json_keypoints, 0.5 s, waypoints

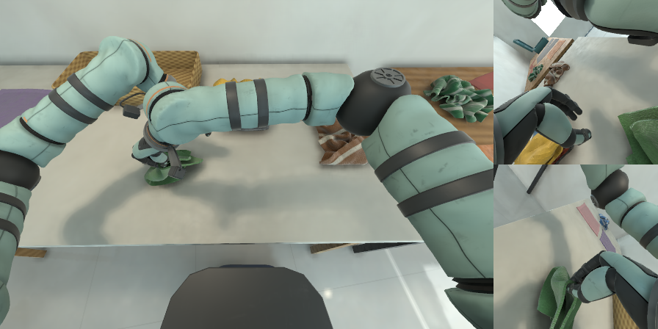R 421 206 98, 12 0 -99, 6 100 1, 0, tips 11 37 103, 15 47 105, 3 45 104. L 525 126 99, 0 0 -100, 3 100 0, 26, tips 12 -20 104, 18 -59 105, 4 -59 105. Base. Head 0 45. Camera 201 1 467, 51 0 -86, 0 -100 0
{"right": {"points": [406.5, 205.8, 216.7, 420.4, 195.6, 97.5, 421.7, 215.6, 97.6], "thumb": [11.1, 37.4, 102.7], "index": [14.5, 47.2, 104.5], "middle": [3.1, 45.2, 103.7]}, "left": {"points": [524.5, 125.8, 219.3, 525.4, 149.4, 99.4, 524.3, 103.3, 99.2], "thumb": [12.4, -20.2, 104.2], "index": [17.8, -58.8, 105.2], "middle": [3.6, -58.9, 105.3]}, "base": [0.0, 0.0, 0.000], "head": [-0.001, 0.780]}

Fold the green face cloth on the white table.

{"right": {"points": [406.4, 208.4, 221.9, 420.3, 198.8, 102.7, 421.5, 218.8, 102.9], "thumb": [15.5, 57.9, 91.8], "index": [16.5, 31.4, 97.5], "middle": [3.7, 39.1, 100.8]}, "left": {"points": [527.5, 124.1, 222.7, 528.6, 154.0, 102.8, 527.1, 94.7, 102.7], "thumb": [12.4, -13.2, 104.2], "index": [17.9, -65.2, 105.2], "middle": [3.6, -64.9, 105.3]}, "base": [0.1, 0.0, 0.000], "head": [0.001, 0.779]}
